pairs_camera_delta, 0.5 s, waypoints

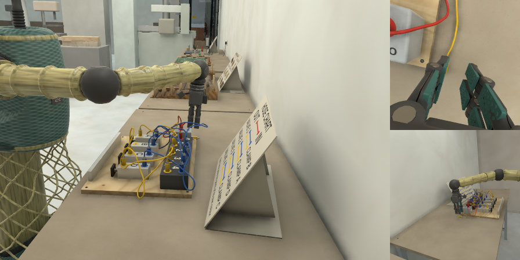R -5 -32 1399, -9 94 33, 8 -32 94, 30. Base. Camera 501, 3 -94 -33

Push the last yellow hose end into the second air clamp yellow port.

position x=-18 y=+9 z=-16 grip=+24 | base forward=+0 left=+0 turn_left=+0.0
